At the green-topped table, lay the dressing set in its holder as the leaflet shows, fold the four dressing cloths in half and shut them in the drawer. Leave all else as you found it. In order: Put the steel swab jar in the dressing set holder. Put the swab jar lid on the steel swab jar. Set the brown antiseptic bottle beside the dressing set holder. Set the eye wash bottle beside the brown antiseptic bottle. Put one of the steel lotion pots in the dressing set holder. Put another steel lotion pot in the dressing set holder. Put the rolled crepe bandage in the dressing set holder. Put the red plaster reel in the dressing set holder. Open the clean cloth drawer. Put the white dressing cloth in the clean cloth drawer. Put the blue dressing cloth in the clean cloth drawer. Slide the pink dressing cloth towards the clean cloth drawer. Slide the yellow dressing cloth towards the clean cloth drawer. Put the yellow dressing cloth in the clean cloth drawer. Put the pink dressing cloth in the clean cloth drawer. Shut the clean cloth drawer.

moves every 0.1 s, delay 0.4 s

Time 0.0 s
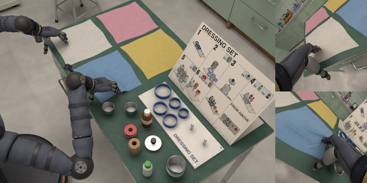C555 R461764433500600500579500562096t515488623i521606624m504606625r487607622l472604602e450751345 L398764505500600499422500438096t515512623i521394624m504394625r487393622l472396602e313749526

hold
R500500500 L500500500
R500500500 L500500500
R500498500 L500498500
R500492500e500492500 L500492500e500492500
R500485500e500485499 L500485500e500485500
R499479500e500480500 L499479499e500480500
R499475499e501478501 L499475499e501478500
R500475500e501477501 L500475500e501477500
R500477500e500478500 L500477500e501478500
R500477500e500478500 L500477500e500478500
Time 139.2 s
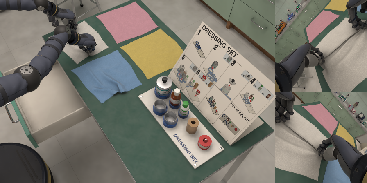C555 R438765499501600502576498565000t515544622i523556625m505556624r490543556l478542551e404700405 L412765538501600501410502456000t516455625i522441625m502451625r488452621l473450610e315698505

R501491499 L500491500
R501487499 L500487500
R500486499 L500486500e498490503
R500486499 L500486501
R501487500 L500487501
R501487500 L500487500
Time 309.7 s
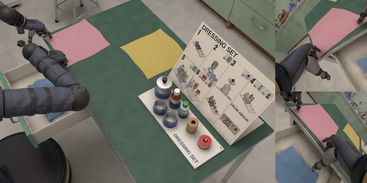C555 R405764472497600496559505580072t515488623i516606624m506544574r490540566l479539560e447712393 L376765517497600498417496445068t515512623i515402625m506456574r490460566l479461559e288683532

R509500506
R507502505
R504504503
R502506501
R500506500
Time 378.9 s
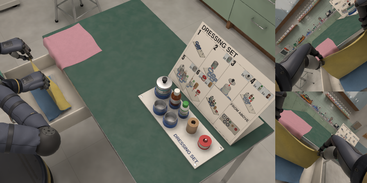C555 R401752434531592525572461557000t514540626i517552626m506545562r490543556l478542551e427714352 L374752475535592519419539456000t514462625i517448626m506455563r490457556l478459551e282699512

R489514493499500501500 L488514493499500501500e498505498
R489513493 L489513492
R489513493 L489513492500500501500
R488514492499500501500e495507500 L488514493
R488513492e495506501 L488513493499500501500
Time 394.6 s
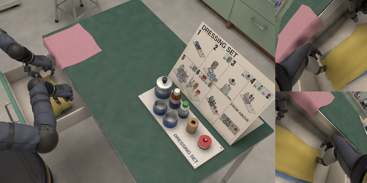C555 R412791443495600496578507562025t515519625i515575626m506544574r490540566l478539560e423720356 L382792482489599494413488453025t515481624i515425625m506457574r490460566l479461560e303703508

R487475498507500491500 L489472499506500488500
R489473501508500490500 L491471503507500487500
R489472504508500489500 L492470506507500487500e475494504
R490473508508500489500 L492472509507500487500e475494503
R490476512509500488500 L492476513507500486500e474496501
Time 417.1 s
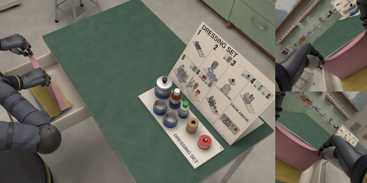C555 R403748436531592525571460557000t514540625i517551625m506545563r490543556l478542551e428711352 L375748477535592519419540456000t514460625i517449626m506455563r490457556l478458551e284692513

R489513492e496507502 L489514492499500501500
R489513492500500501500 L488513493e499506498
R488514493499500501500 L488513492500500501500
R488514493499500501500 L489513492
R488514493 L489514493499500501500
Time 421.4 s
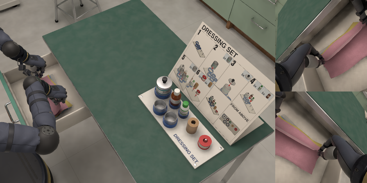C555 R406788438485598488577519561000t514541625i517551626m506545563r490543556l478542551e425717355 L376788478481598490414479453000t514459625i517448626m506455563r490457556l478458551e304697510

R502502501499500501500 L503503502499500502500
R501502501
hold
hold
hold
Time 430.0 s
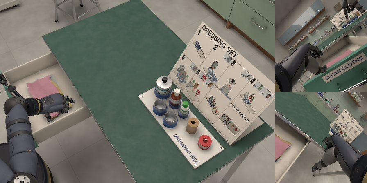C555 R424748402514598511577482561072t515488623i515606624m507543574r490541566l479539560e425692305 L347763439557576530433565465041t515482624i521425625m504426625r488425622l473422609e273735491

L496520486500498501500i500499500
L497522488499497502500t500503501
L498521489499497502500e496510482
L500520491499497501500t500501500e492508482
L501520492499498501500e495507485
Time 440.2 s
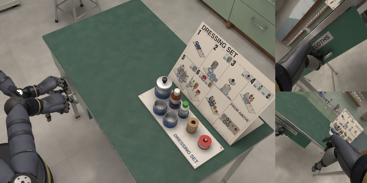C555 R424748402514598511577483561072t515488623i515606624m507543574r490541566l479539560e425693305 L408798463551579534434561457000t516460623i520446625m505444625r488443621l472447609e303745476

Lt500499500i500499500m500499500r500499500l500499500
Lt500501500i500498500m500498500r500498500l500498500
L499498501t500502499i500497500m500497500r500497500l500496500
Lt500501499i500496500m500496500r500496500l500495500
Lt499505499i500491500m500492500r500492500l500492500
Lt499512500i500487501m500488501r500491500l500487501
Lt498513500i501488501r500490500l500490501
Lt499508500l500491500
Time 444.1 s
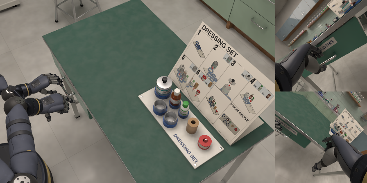C555 R424748402514598511577482561072t515488623i515606624m507543574r490541566l479539560e425693305 L401789459551579534434561456033t515478624i521430626m504429626r488429621l472427609e298744479

L486487499
L491491499
L495496500500500501500
hold
hold
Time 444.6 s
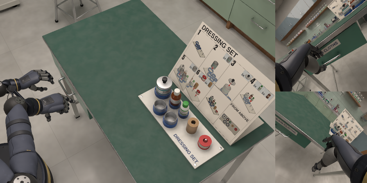C555 R424748402514598511577482561072t515488623i515606624m507543574r490541566l479539560e425693305 L391781458549581531431558456033t515478624i521430626m504429626r488429621l472427609e291741485

hold
L497498501t500508501i500491500m500491500r499491500l500491500
L493495503499501500500t500517501i500483500m500485500r500486501l500483500
L487491506499501501500t500524500i500476500m500478500r500478501l500481498
L481487509499501502500t500523500i500476500m500474500r500479501l501481495
L477485511498501503500t500519498i500483499m500479499r500478499l500485493
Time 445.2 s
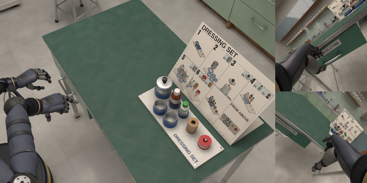C555 R424748402514598511577482561072t515488623i515606624m507543574r490541566l479539560e425693305 L389779458548582531431557456033t515478624i521429626m504429626r488429621l472427609e289740486

L475485512498501503500t500512498m500487499e478482517
L474484512499501503500i500495498e478479517
L475483513499501502500r500498500e476478516
L475483513498501502500i500498499
L475484512498501503500
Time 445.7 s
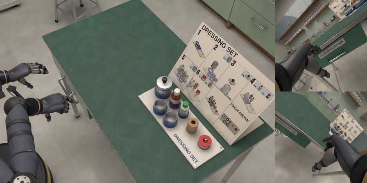C555 R424748402514598511577482561072t515488623i515606624m507543574r490541566l479539560e425693305 L380773462546584528428554456096t515508624i521397625m504397626r488397622l473400604e282736491

L476485511499502503500
L479487510499502502500
L485490508499501502500
L491494504
L496497502
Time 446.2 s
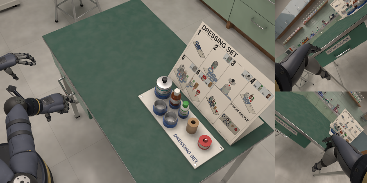C555 R424748402514598511577482561072t515488623i515606624m507543574r490541566l479539560e425693305 L366764468543587524425549457096t515512623i521398625m504394625r488393622l472395602e268724499

hold
hold
L500500500
hold
hold
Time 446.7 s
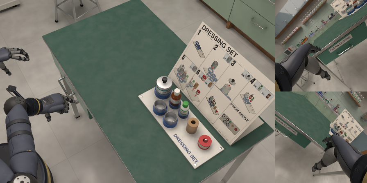C555 R424748402514598511577482561072t515488623i515606624m507543574r490541566l479539560e425693305 L360760471541588523423547457096t515512623i521398625m504394625r488393622l472395602e260716502

hold
hold
hold
hold
hold
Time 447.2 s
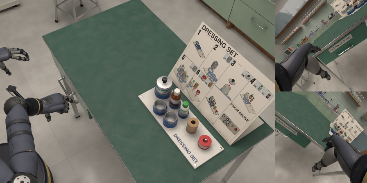C555 R424748402514598511577482561072t515488623i515606624m507543574r490541566l479539560e425693305 L360760471541588523423547457096t515512623i521398625m504394625r488393622l472395602e260716502

hold
hold
hold
hold
hold
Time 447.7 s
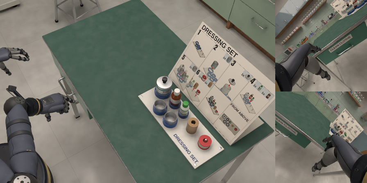C555 R424748402514598511577482561072t515488623i515606624m507543574r490541566l479539560e425693305 L360760471541588523423547457096t515512623i521398625m504394625r488393622l472395602e260716502

done
